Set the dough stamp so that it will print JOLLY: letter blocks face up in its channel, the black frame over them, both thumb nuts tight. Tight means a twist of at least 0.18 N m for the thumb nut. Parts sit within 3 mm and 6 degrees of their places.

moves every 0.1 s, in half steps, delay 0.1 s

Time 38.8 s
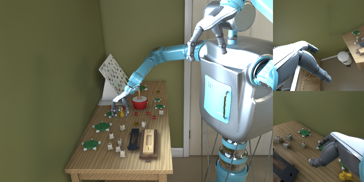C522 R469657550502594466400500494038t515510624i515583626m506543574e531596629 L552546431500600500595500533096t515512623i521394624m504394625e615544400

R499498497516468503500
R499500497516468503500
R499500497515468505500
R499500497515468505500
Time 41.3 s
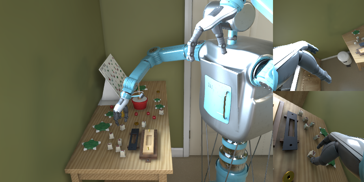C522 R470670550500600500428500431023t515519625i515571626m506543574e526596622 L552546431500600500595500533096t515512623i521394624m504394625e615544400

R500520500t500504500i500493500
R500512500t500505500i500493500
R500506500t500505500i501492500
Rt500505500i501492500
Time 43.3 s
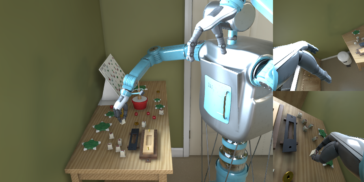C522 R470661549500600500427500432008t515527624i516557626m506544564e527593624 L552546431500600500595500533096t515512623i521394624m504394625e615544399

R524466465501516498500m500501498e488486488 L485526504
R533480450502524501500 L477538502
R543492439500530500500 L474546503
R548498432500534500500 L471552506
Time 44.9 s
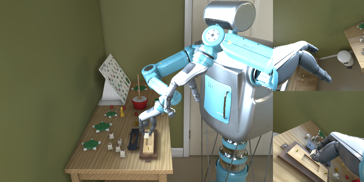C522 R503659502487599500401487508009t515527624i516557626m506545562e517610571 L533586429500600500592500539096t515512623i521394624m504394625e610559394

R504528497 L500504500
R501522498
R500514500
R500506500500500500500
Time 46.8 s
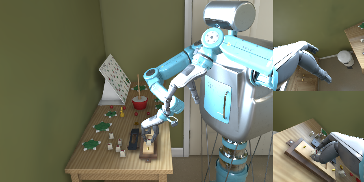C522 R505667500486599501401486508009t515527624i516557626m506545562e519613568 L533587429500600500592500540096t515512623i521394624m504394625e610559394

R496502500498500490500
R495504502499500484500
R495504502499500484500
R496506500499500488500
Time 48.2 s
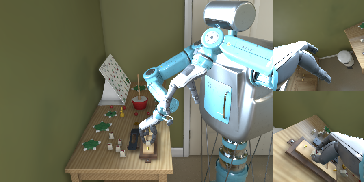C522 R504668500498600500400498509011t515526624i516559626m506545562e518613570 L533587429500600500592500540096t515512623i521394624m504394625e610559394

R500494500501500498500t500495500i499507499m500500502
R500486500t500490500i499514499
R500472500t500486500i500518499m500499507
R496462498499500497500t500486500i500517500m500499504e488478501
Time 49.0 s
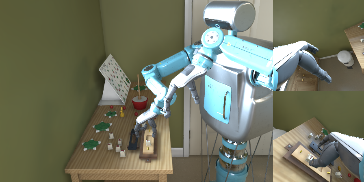C522 R500658499500600500400500508040t515508624i515582625m506543573e516606569 L533587429500600500592500540096t515512623i521394624m504394625e610560394

R424494470t500502500
R417500469500496500500
R421502470e501484470
R432502476e501484470
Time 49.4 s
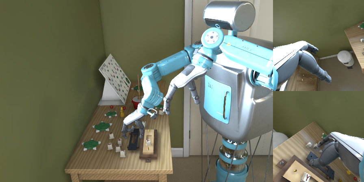C522 R483657493501600501400501506038t515511624i515583625m506543574e516603563 L533587429500600500592500540096t515512623i521394624m504394625e610560394

R451502481497498501500
R470502488
R485502495
hold
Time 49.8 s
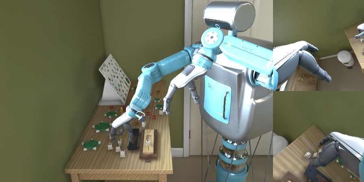C522 R474657489502600500400502505037t515511624i515583625m506544574e516602559 L533587429500600500592500540096t515512623i521394624m504394625e610560394

R500500500
hold
hold
R500508500t500505500i500495500
R500518500501500503500
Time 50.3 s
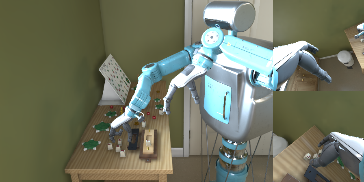C522 R473657489501600500400501505037t515511624i515583625m506544574e516602559 L533587429500600500592500540096t515512623i521394624m504394625e610560394

R500530500i500495500
R500538500t500504500i500495500
R500546500i500495500
R500548500t500504500i500495500
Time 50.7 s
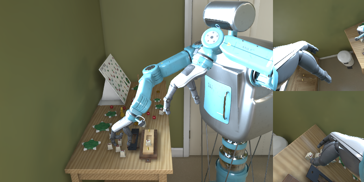C522 R474663489500600500400500505029t515516624i515577625m506544574e517605558 L533587429500600500592500540096t515512623i521394624m504394625e610560394

R500540500t500504500i500495500
R500530500t500504500i500495500
R500520500t500504500i500495500
R500512500t500504500i500495500
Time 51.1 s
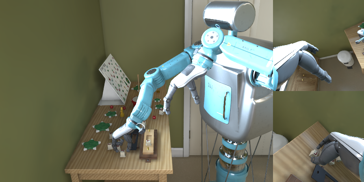C522 R473672489500600501400500505022t515520624i515570625m506543574e519609557 L533587429500600500592500540096t515512623i521394624m504394625e610560394

R500506500t500504500i500495500
R500502500t500504500i500495500
Rt500504500i500495500
Rt500504500i500494500
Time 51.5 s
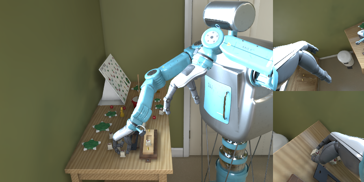C522 R473674489500600500400500505014t515525624i515564626m506544574e520610557 L533587429500600500592500540096t515512623i521394624m504394625e610560394

Rt500505500i501494500
Rt500505500i501494500
Rt500503499i501496498
Rt500508498i501491497m500500497
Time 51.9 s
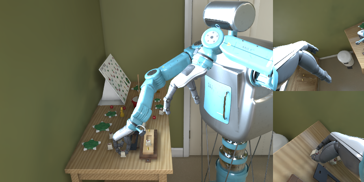C522 R473673489500600500400500505009t515528625i516560626m506544574e520610557 L533587429500600500592500540096t515512623i521394624m504394625e610560394

Rt501513496i502487495
Rt501514496m500500497
Rt501515496i502487495m500500497
R500492500m500500497
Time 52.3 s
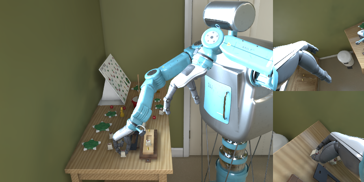C522 R473673489500600500400500505007t515529624i516559625m506544571e520610557 L533587429500600500592500540096t515512623i521394624m504394625e610560394

R500482500m500500497
R500468500e490478506
R500456500t502514496m500500497
R505446503
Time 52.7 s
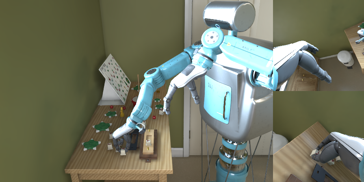C522 R473670489500600500400500505007t515529624i516558625m507544568e519608557 L533587429500600500592500540096t515512623i521394624m504394625e610560394

R514444507
R529454514m500500497
R547468523500502500500
R567482532e491500542
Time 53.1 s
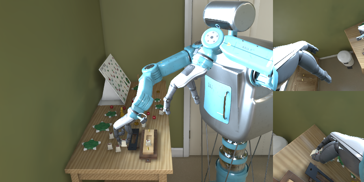C522 R478658491499600500400499505007t515529624i516559625m507544565e515603564 L533587429500600500592500540096t515512623i521394624m504394625e610560394

R583492540500502500500m500501499e494506544
R585498544501504503500e499512539
R580502541502504505500e501514530
R567506535502502510500
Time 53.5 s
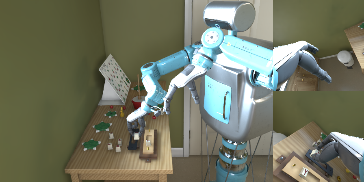C522 R493656499498600499400498507008t515529624i516559625m507545563e515604571 L533587429500600500592500540096t515512623i521394624m504394625e610560394

R552512530502502514500
R534520521503502512500
R519528511502502510500
R509532504
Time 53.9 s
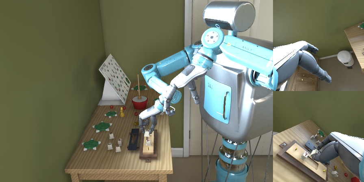C522 R504658505488599500401488508008t515529624i516559625m507545563e516608574 L533587429500600500592500540096t515512623i521394624m504394625e610560394

R502530501501500503500
R500522500
R500514500
R500506500
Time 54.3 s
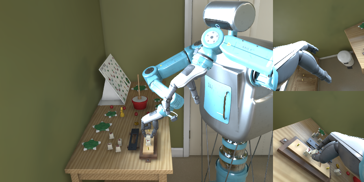C522 R505664506486599501401486508008t515529624i516559625m507545563e517612573 L533587429500600500592500540096t515512623i521394624m504394625e610560394

hold
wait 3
R499502497
R499504493501500498500
R500504491
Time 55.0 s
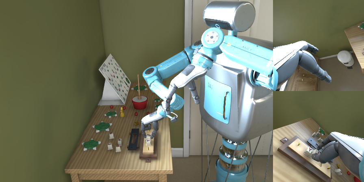C522 R505665506486599501401486508008t515529624i516559625m507545563e518612573 L533587429500600500592500540096t515512623i521394624m504394625e610560394

R499504493
R499506497
R500508500
R502506501e499496497
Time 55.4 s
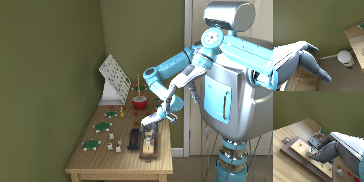C522 R505666504487599501401486508008t515529624i516559625m507545563e518613572 L533587429500600500592500540096t515512623i521394624m504394625e610560394

R504502500
R504500500
R503500499
R500502500499500497500
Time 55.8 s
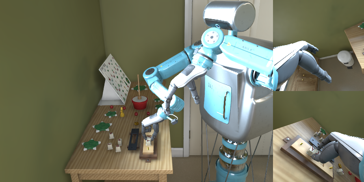C522 R506667504486599501401486508008t515529624i516559625m507545563e518612572 L533587429500600500592500540096t515512623i521394624m504394625e610560394

R496502500498500490500
R493502501499500484500
R493502501499500484500
R496504500499500488500
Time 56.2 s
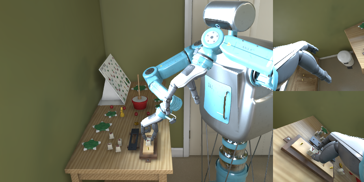C522 R505667504495600500400495508008t515529624i516559625m507545563e517612573 L533587429500600500592500540096t515512623i521394624m504394625e610560394

R497508501
R498508499
R500506500
hold
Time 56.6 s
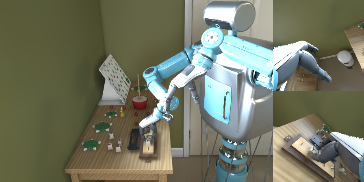C522 R505668504498600500400498508008t516529624i516559625m507545563e518612574 L533587429500600500592500540096t515512623i521394624m504394625e610560394

hold
R499500502t501507498i501493498
R500498500t500499500i500499500
Ri500501500
Rt500499500i500501500
Rt500499500i500502500
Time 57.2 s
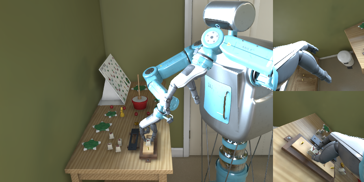C522 R505668504498600500400498508010t515527624i516560626m507545563e518612574 L533587429500600500592500540096t515512623i521394624m504394625e610560394

Rt500497500i500503500
R500494500t500492500i499511500m500498503
R499484502501500498500t500487500i500516500m500498505
R497470501499500497500t500484500i500518500m500499508
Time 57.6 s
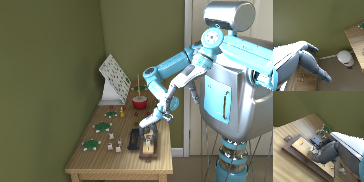C522 R505667504498600500400498508019t515522624i515568626m507544565e517612574 L533587429500600500592500540096t515512623i521394624m504394625e610560394

R494460499t500490500
R479458501501496498500t500496500m500501505
R463464502501492498500e486466515
R439476502499488497500m499500502
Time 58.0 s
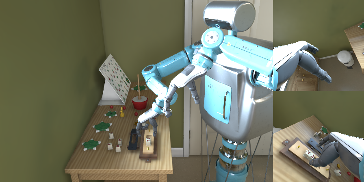C522 R503660504500600500400500507038t515510624i515582626m507543572e516609575 L533587429500600500592500540096t515512623i521394624m504394625e610560394

R420488504501486498500
R407496504500486500500m500500501
R399498502499488502500
R397500501499490502500e496482500
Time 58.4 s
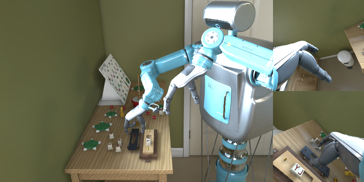C522 R487657505501600500400501498038t515510625i515582626m506543574e514603579 L533587429500600500592500540096t515512623i521394624m504394625e610560394

R397502501500490500500e495482491
R408500502497490501500e497488488
R424500501497490501500
R445500500
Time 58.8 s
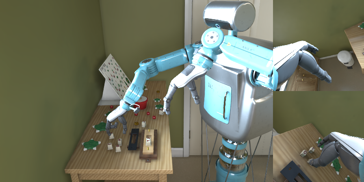C522 R465657505501600500401501490038t515510625i515583626m506544574e513600577 L533587429500600500592500540096t515512623i521394624m504394625e610560394

R464502500499496502500 L500500500
R482500500
hold
hold
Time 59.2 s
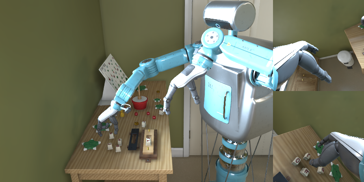C522 R456657506501600500401501486038t515510625i515583626m506544574e513599575 L533587429500600500592500540096t515512623i521394624m504394625e610559394

hold
R500502500
hold
hold
hold
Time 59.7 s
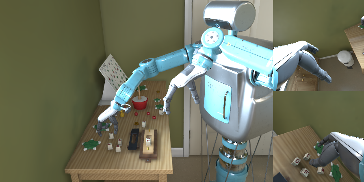C522 R456657506500600500401500486038t515510625i515583626m506544574e513599575 L533587429500600500592500540096t515512623i521394624m504394625e610559394

R501508498t500505500i500496500
R501518498
R500530500i500495500
R502540501500498500500t500504500i500495500
R503546499i500494500
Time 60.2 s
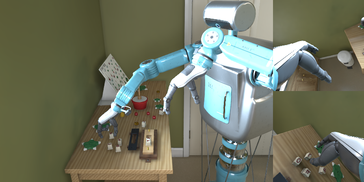C522 R456661506500600500401500487032t515515625i515579626m506544574e514601574 L533587429500600500592500540096t515512623i521394624m504394625e610559394

R501546498t500504500i500494500
R501538498t500504500i500494500
R500530500t500504500i500494500
R500520500502500501500t500504500i500494500
